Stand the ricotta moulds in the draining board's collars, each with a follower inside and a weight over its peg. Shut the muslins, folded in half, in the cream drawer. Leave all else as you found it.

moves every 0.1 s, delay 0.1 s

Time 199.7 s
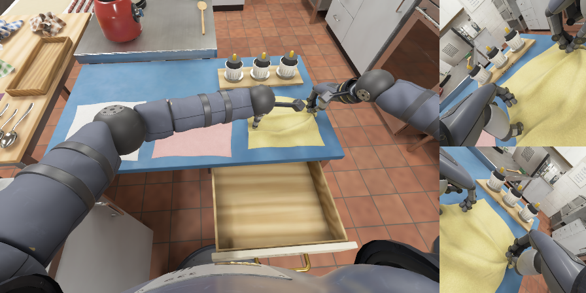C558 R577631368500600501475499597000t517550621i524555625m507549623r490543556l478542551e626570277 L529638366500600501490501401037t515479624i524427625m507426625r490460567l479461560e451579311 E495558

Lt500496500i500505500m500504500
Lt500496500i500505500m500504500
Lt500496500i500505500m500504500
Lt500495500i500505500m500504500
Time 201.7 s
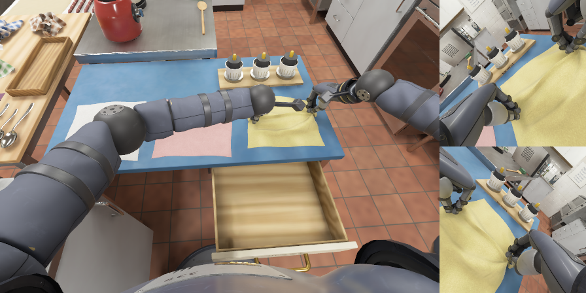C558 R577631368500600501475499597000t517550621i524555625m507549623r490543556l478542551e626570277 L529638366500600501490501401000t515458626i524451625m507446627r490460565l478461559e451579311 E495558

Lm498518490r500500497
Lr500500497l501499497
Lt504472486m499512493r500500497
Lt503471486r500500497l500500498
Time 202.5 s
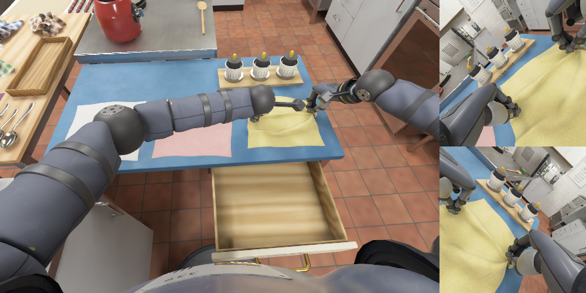C558 R577631368500600501475499597000t517550621i524555625m507549623r490543556l478542551e626570277 L529637366500600501490501401000t515453624i524451625m506453624r490460558l479460553e451579311 E495558

L500494500r500499499
L499492500r500499499l500499499
L499492500
L500492500r499499499
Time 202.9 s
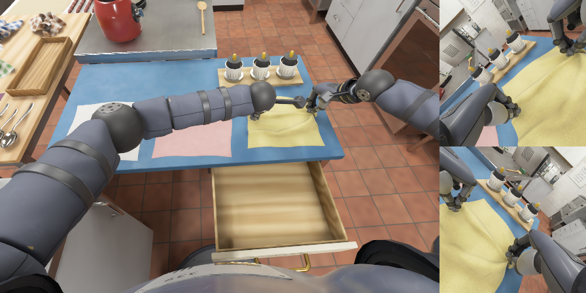C558 R577631368500600501475499597000t517550621i524555625m507549623r490543556l478542551e626570277 L529634366500600501490501401000t515453624i524451625m506453624r490459557l478458551e451578311 E495558

L501492499r499499499e499494502
L500492499t500504500i499499500m501496501r500500502l501501502e499493503
L499493500r500501505l501502505
L499495500r500501506l501502506
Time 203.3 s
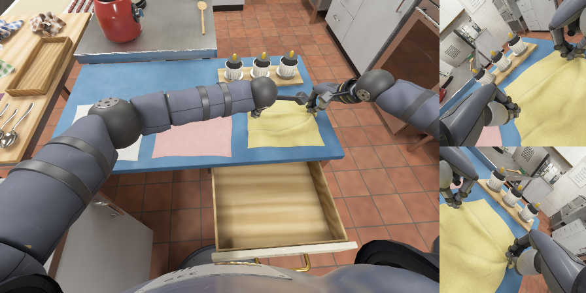C558 R577631368500600501475499597000t517550621i524555625m507549623r490543556l478542551e626570277 L529631366500600501490501401000t515456625i524450625m506451624r490458558l479459552e450576312 E495558

Lt500496498i500500499m499500500r500501505
L500499500t500497499i501499500m499499501r500500502
Lt500497498
hold
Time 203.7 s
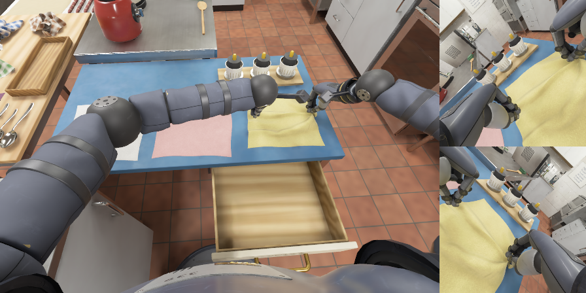C558 R577631368500600501475499597000t517550621i524555625m507549623r490543556l478542551e626570277 L529630366500600501490501401000t514458625i524452625m505451625r490459563l479461557e450575312 E495558

L500500500
Lt500496499
Lm501500500r500500499l500500499
Lm501500500
Lt500497499i501497501
Lt500498499m499499501
Lr500500501l500500501
Lt500497499m499499500
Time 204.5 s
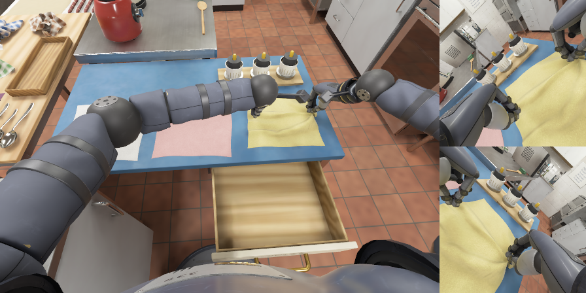C558 R577631368500600501475499597000t517550621i524555625m507549623r490543556l478542551e626570277 L529630366500600501490501401000t515458624i524451625m506450625r490459562l479461556e450575312 E495558

Li500499500m500500499l501500500
Lt500496499r500500499
Ll500500499
Lt500504500i503491502m500493502
L500500500501500500500t500526503i505472505m501477505r500500501l500500501
Lt500546501i505454502m501459503r500500502
